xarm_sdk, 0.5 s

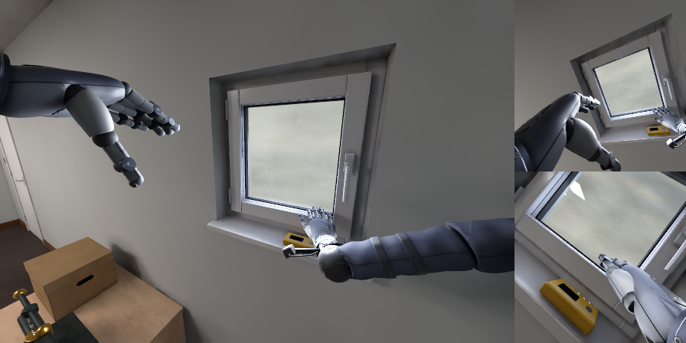R 595 -373 62, 61 -31 -73, 65 -33 68, 26, tips 56 102 77, 25 136 104, 5 149 106, -17 143 99, -40 122 86. L 431 40 393, 34 -55 -76, -77 30 -56, 96, tips 15 12 123, 21 -106 124, 4 -106 125, -13 -107 122, -28 -104 102. Camera 139 -28 415, 93 -29 -22, -30 -95 0
right.set_servo_cartesian([595.2, -372.9, 62.1, 136.9, -0.1, 63.3])
right.set_gripper_position(227)
right.move_thumb(55.6, 101.9, 76.8)
right.move_index(24.5, 136.4, 104.4)
right.move_middle(4.5, 148.6, 106.3)
right.move_ring(-17.3, 143.1, 99.3)
right.move_little(-40.2, 122.4, 85.6)
left.set_servo_cartesian([431.5, 39.6, 393.4, -143.8, -18.7, -124.3])
left.set_gripper_position(850)
left.move_thumb(15.0, 12.1, 123.0)
left.move_index(21.2, -105.9, 124.1)
left.move_middle(4.0, -106.2, 125.3)
left.move_ring(-12.5, -106.9, 121.5)
left.move_little(-28.1, -104.4, 102.2)

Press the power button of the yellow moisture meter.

right.set_servo_cartesian([595.3, -373.0, 62.5, 136.9, -0.1, 63.3])
right.set_gripper_position(0)
right.move_thumb(23.1, 45.1, 82.7)
right.move_index(16.9, 49.0, 124.7)
right.move_middle(5.8, 43.1, 78.5)
right.move_ring(-9.4, 39.1, 69.7)
right.move_little(-22.0, 38.6, 61.0)
left.set_servo_cartesian([431.3, 39.6, 393.4, -143.7, -18.7, -124.3])
left.move_thumb(15.0, 12.0, 123.1)
left.move_index(21.1, -105.6, 124.2)
